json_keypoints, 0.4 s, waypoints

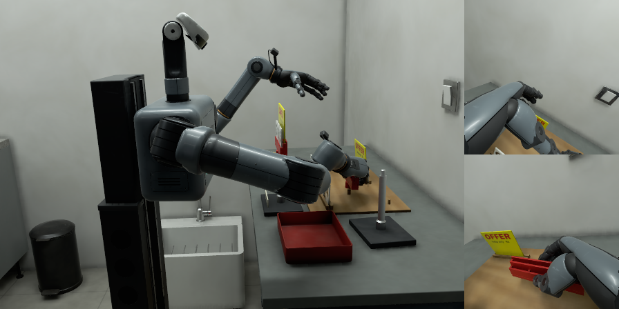R 552 242 927, -7 74 -66, 100 9 0, 15, tips 17 32 123, 25 64 124, 6 63 124, -14 62 121. L 443 392 1186, 59 -60 -55, -71 -71 1, 96, tips 17 13 122, 29 -106 124, 6 -107 125, -18 -107 121. Base. Camera 326 -1173 1384, -11 96 -26, 99 10 -5
{"right": {"points": [560.3, 152.7, 1006.8, 534.9, 240.5, 927.1, 569.7, 243.5, 926.9], "thumb": [17.2, 32.5, 122.7], "index": [25.1, 64.2, 124.3], "middle": [5.6, 63.4, 124.2], "ring": [-13.9, 62.2, 121.3]}, "left": {"points": [372.6, 463.4, 1251.5, 402.2, 351.0, 1186.2, 484.4, 432.9, 1185.6], "thumb": [16.8, 12.6, 122.0], "index": [29.1, -105.9, 123.5], "middle": [5.6, -106.9, 124.6], "ring": [-18.0, -107.0, 121.0]}, "base": [0.0, 0.0, 0.000]}

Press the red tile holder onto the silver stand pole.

{"right": {"points": [560.1, 153.4, 1033.0, 542.1, 241.8, 953.3, 562.3, 243.6, 953.2], "thumb": [22.2, 70.8, 102.1], "index": [23.1, 40.2, 113.9], "middle": [5.6, 50.5, 118.7], "ring": [-12.9, 54.9, 119.1]}, "left": {"points": [372.4, 463.2, 1251.6, 402.0, 350.9, 1186.2, 484.2, 432.8, 1185.7]}, "base": [0.1, 0.0, 0.000]}
